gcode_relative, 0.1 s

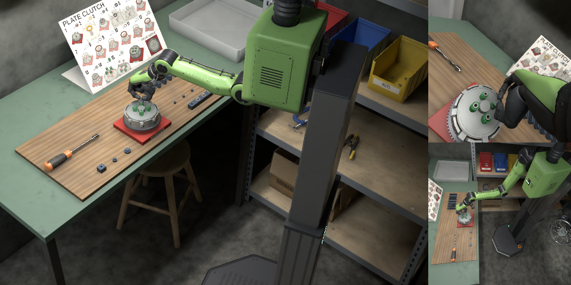R 574 -207 967, 0 0 -100, 99 -15 0, 0, tips 16 35 107, 21 54 109, 7 45 70, -10 42 62. Base. Camera -223 1238 2317, 24 -68 -69, -93 -37 4

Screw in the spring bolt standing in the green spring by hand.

G4 P0
